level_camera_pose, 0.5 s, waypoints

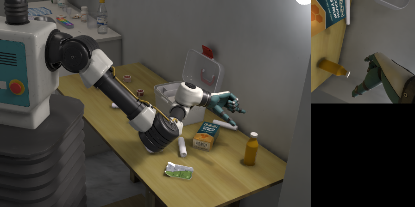R 342 781 1439, 80 41 -44, 48 0 88, 72, tips 15 -12 123, 15 106 124, 6 44 74, -10 40 66, -21 39 60. Camera 965, 2 46 89, 100 -4 0
R586695610580541456548500588072t500500500i500500500m500500500r500500500l500500500

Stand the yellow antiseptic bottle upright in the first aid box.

R590701607580541456548500588046t500519502i500481502
